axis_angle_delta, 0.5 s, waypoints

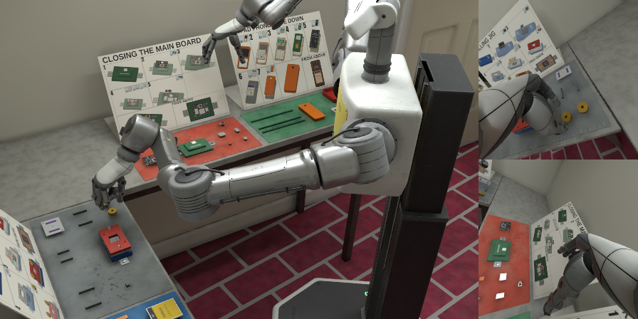R 483 -475 241, 0 0 -100, 100 0 0, 104, tips 9 -10 133, 25 112 135, 7 113 135, -11 113 131. L 746 73 48, 0 0 -100, -71 -71 0, 22, tips 14 -24 135, 17 -77 136, 7 -47 80, -11 -43 71. Base. Camera 277 1295 1096, 7 -81 -58, -100 -9 1

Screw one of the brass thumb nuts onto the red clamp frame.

right position: 0.0 0.0 0.0; rotation: -0.78 0.62 0.11 0.1; thumb: 0.0 0.0 0.0
left position: 0.0 0.0 -2.7; gripper: 2.2; thumb: 0.0 0.0 0.0; index: 0.0 0.0 0.0; middle: 0.0 0.0 0.0; ring: 0.0 0.0 0.1
base: 0.0 0.0 0.0
